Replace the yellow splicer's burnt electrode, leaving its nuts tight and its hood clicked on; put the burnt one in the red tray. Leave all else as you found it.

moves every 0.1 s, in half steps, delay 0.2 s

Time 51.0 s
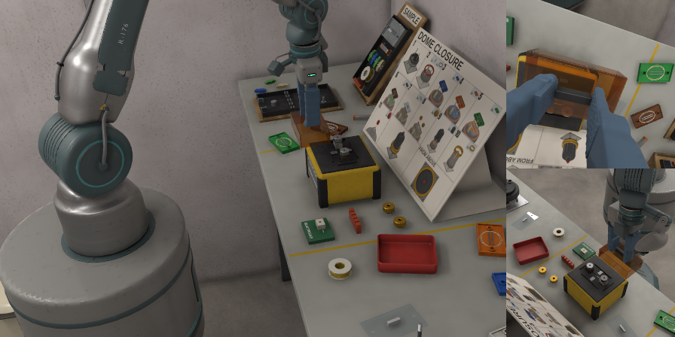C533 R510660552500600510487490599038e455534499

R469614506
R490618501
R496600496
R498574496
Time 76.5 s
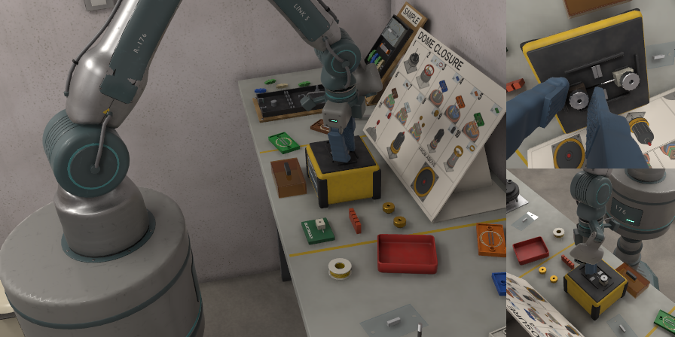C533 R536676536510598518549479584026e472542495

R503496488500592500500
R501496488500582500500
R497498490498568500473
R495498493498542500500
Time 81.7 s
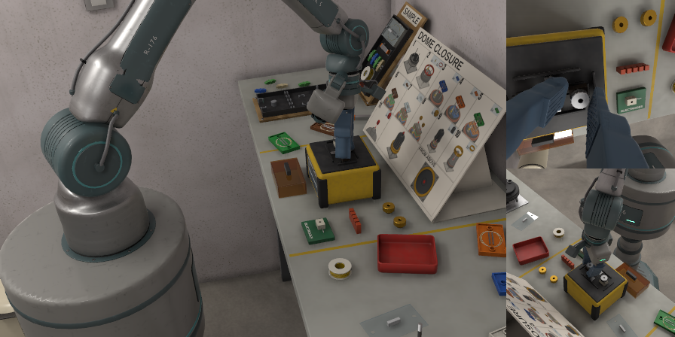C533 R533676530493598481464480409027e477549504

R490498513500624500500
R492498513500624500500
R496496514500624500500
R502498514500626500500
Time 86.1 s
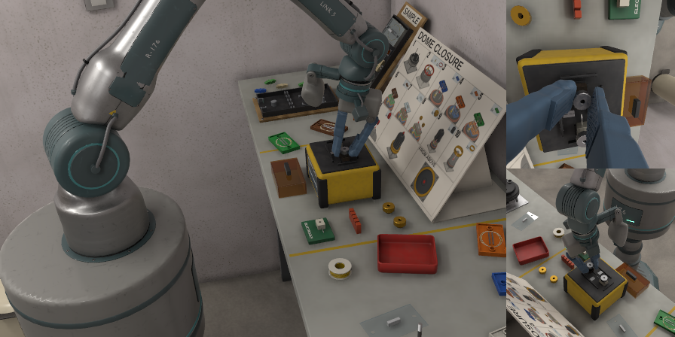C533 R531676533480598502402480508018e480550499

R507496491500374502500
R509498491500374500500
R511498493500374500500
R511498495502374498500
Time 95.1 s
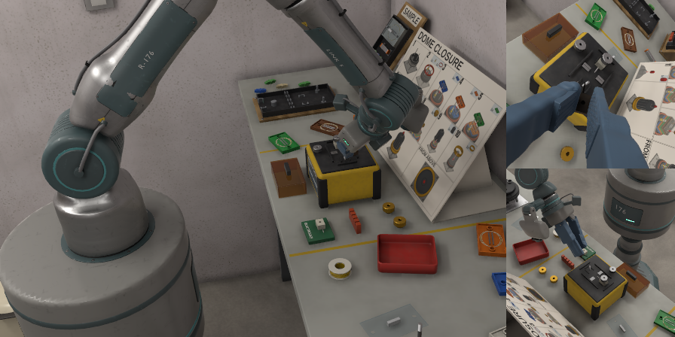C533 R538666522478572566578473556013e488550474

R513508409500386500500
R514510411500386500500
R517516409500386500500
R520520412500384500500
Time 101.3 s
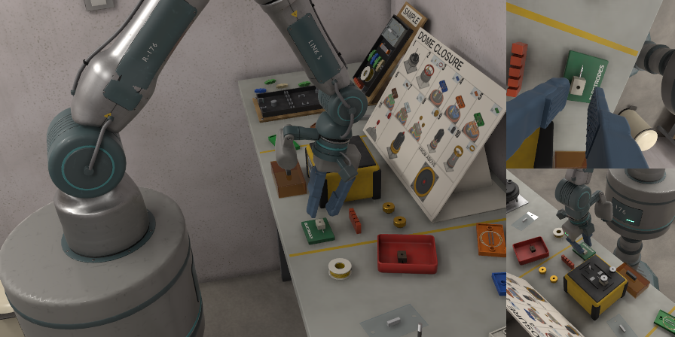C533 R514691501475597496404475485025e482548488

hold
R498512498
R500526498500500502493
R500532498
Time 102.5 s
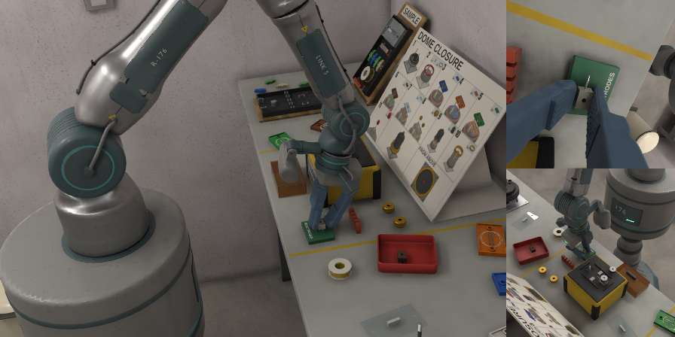C533 R515699501474596495405474485018e488554490

R498498498500500500500
hold
hold
R498496500500500500490
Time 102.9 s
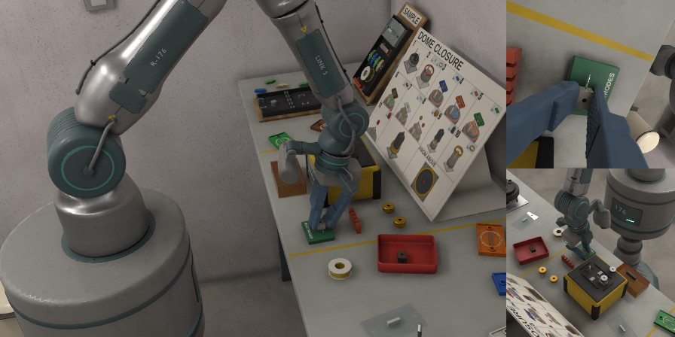C533 R515700501474597496405474485015e488554490

hold
hold
hold
R498474502500514500500
R500448504500534500500
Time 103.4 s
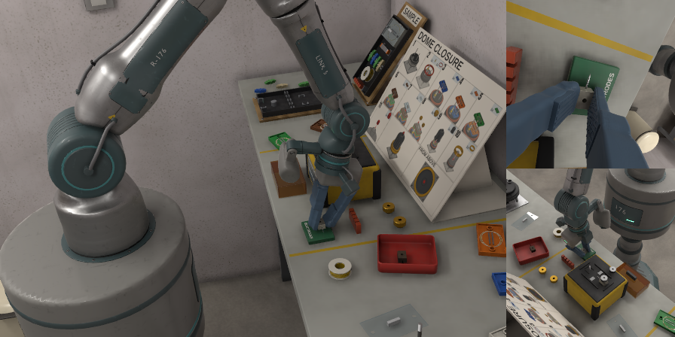C533 R515699501474597496405474485014e488554490

R501428508500566498500
R503426512500592500500
R508430519500608500500
R513438524500610500500
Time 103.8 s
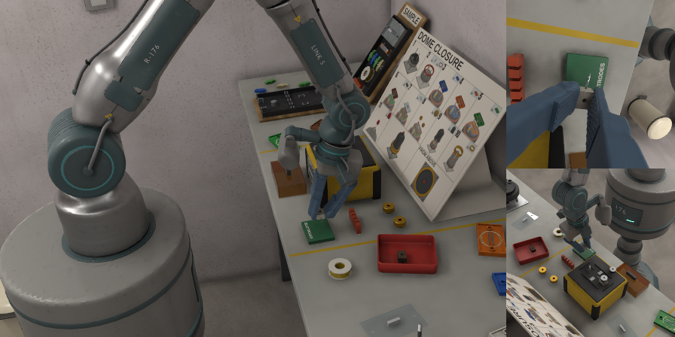C533 R515691502475597502404475507014e483548486

R517446530500610500500
R520450533500610500500
R524456537500610500500
R526462539500610500500
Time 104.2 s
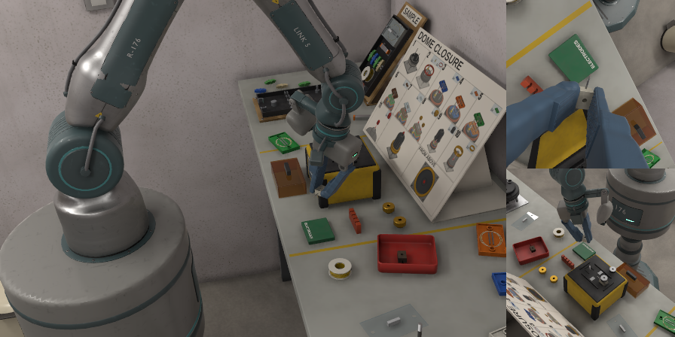C533 R517679506483597519435475572014e474540481

R529470544500610498500
R531476544500610498500
R529482542500600500500
R528486537500590500500
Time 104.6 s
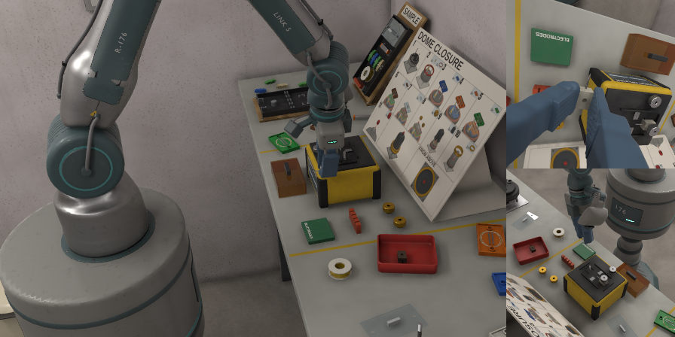C533 R523671514501597525504475597014e465535481

R524490535500582498500
R524492535500576498500
R522494535500574500500
R524500535498572500500
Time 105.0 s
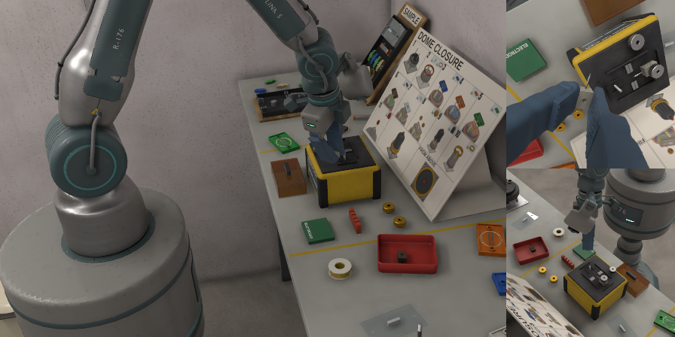C533 R530668523518597519566474570014e461534487

R524506537498574498500
R524512537500572498500
R517516524500552498500
R507518509500526500500
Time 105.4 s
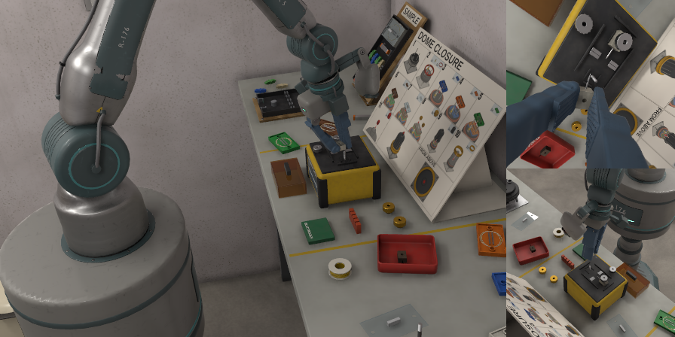C533 R535669531525597508592474530014e464537495

R498512500
R498504498
hold
R498498498500502500500
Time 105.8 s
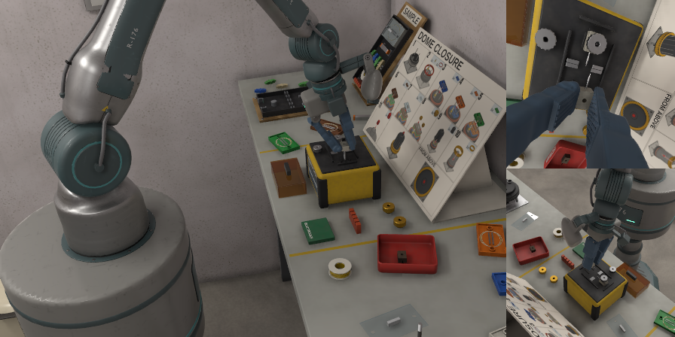C533 R537672534526597503596474513014e466539498

hold
hold
hold
hold
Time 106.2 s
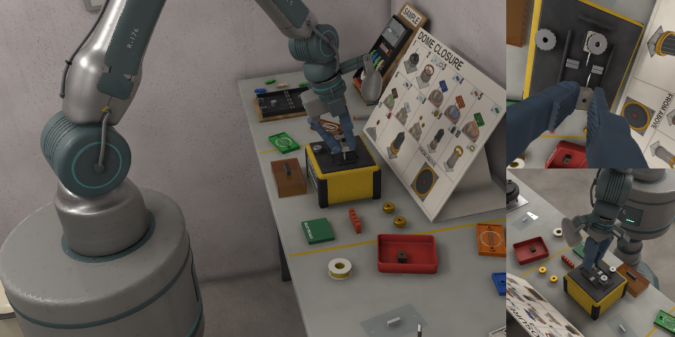C533 R537672533526597503596474513014e466539498

hold
R498496496
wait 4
R500498500
R500500500
R500500500500498500500
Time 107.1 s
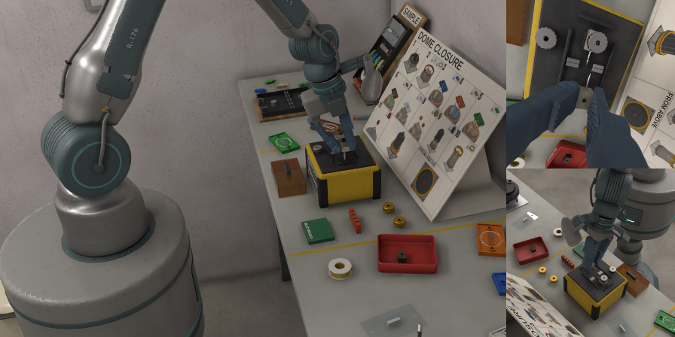C533 R537672533526597503596474513014e466539497

R498502500
R498504498
R498506498
R498508498
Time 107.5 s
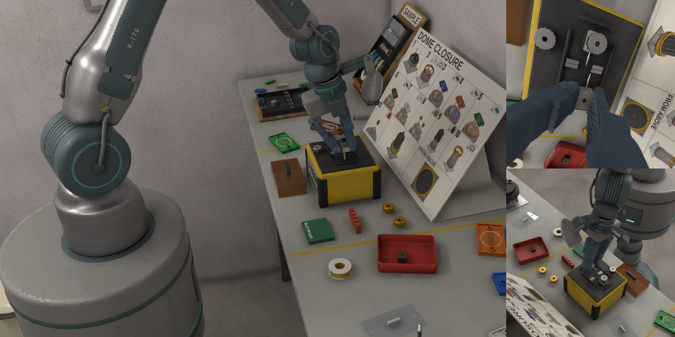C533 R537673533526597503596474513014e466539498

R498510498
R498510498
R498508500
R498508500
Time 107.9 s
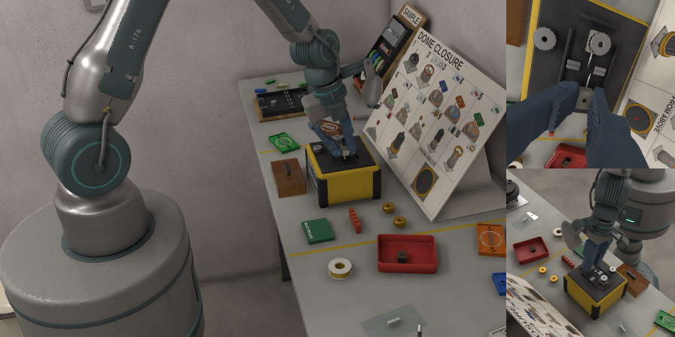C533 R537675533525597503596474513014e467540498

R498510498
R498510498
R498506498
hold
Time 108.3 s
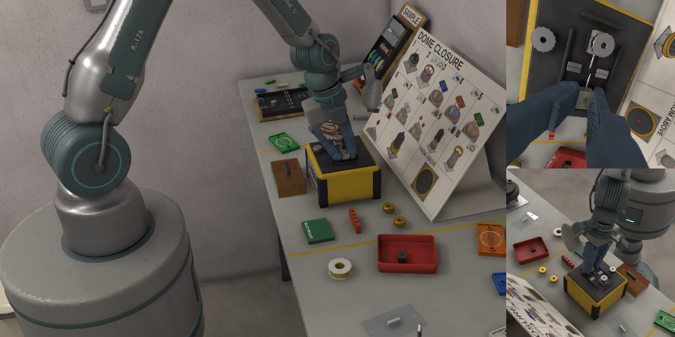C533 R537678533526597503596474513014e469542499

hold
R498498500502500500510
R498498500502500500503
hold
R498494498
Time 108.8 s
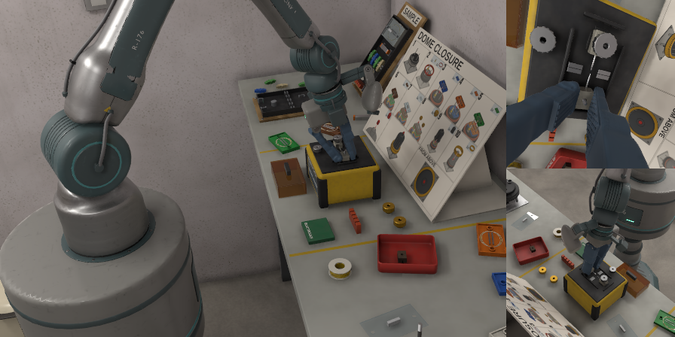C533 R537678533525597504596474513014e469542499

R500488498
R500474498
R500458500500498500500
R496460502500474500500
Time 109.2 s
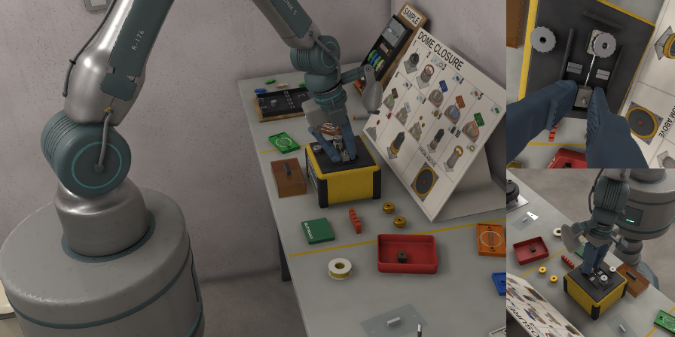C533 R537677533525597504596474513017e469542499

R491472505500444500500
R489484505500424500500
R487488507500418500500
R485492508500414502500
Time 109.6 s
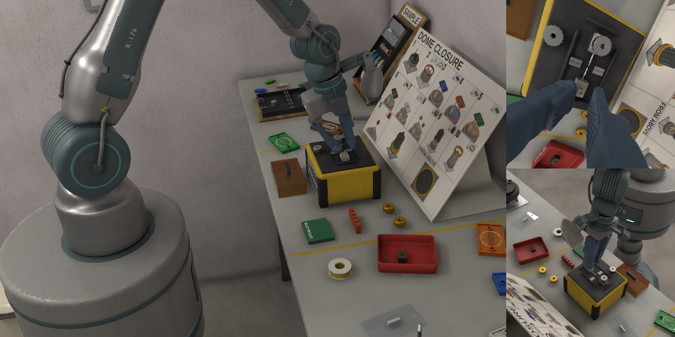C533 R536671534524597508592474530017e465538496

R485492508500410502500
R485494508502404502500
R481496508502398500500
R479496508500392500500
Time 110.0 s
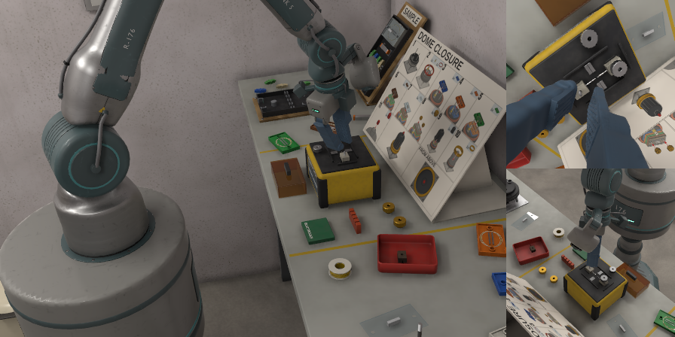C533 R534669536515597519560476576017e466538493

R479496506500386500504
R481496506500386500500
R481498504500386500500
R482498502500386500500
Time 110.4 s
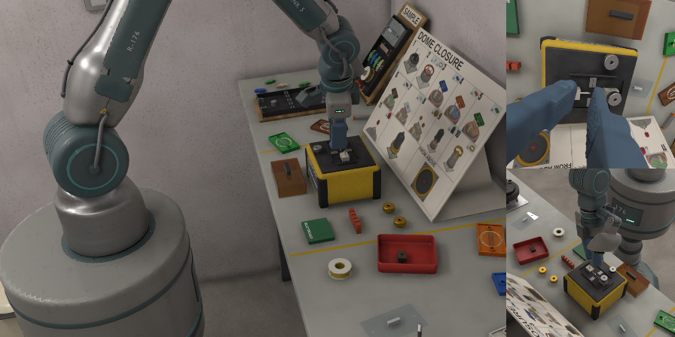C533 R530669537499597524493476597017e470540492

R482498500500386500500
R482498500500386500500
R484498500500386500500
R484498500500386500500
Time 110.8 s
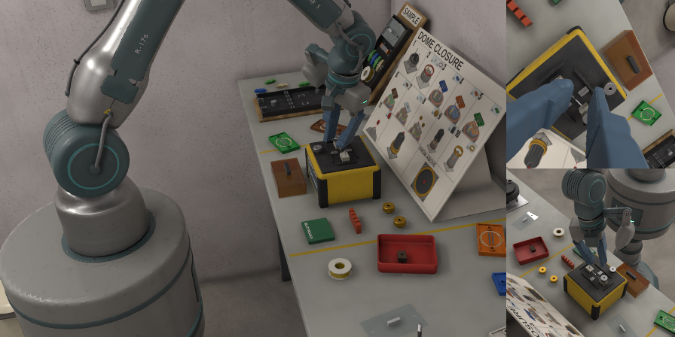C533 R527669538482597515426477563021e474544496

R486498500500388498505
R486498500500388498500
R486500500500386498500
R488500501500386500500
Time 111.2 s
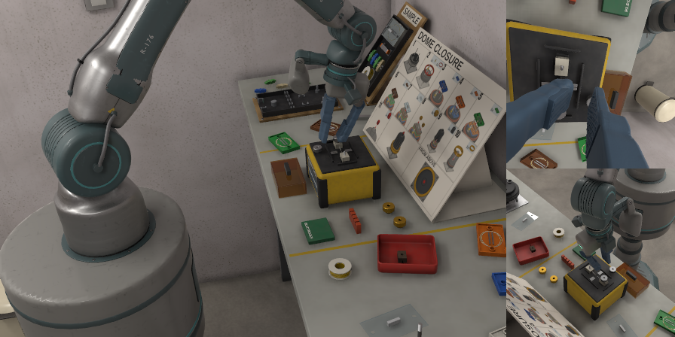C533 R524669538478597498403478491021e475547502

R490502503502388500500
R490502503502388500500
R490506503502388500500
R492508503502394498500
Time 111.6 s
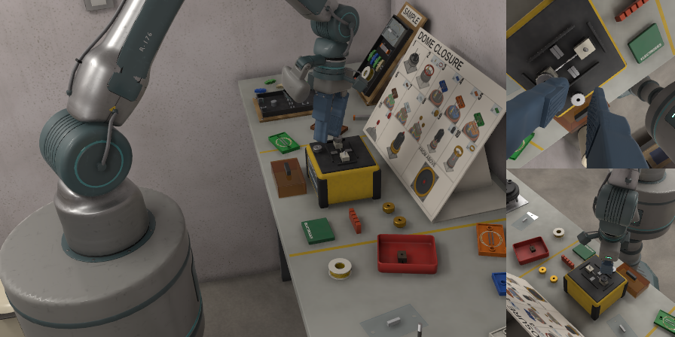C533 R522670539486598483439478424026e471546506

R494510501502410498500
R496504500500448500500
R498500498500480500500
R500498498500498500500
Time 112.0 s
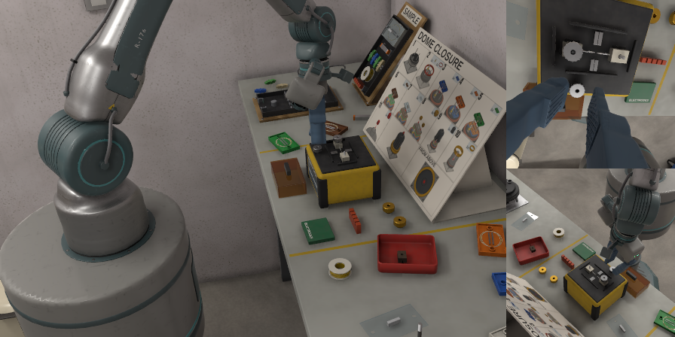C533 R521672540501598480505480402026e466544508

hold
R498498498500502500497
R498512498
R498530498
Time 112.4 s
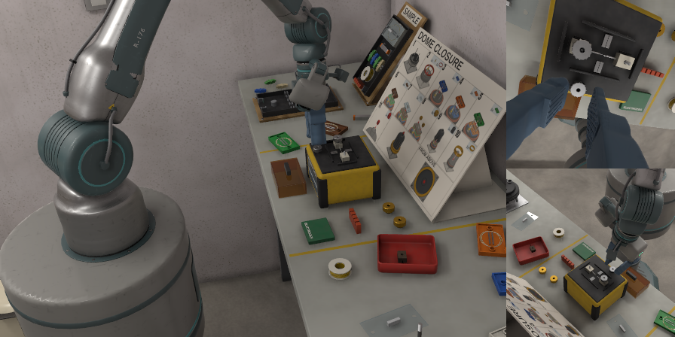C533 R521672540503598479514479403026e466544509

R498536498
R498528500
R498514500
hold
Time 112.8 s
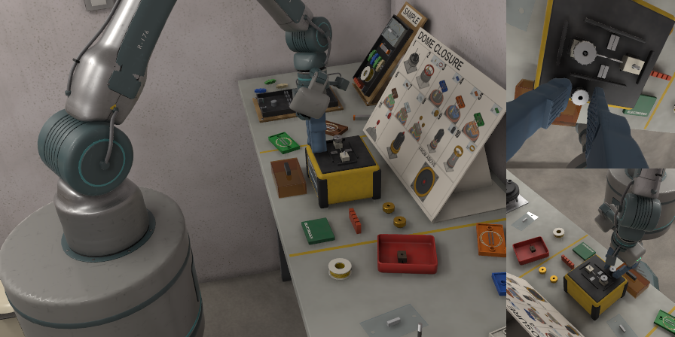C533 R521678540502598479513479403023e468546510

R498498498500500500477
hold
hold
hold
